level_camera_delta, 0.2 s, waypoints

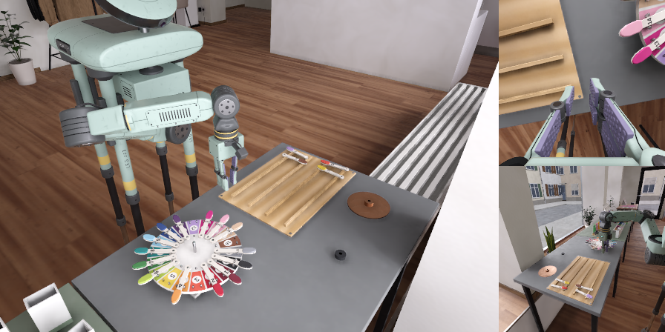R -66 599 828, -1 100 0, -80 -1 -60, 24. Base. Camera 690, 0 55 83, 100 1 0

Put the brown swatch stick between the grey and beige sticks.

R551505544500493500500 B500500500
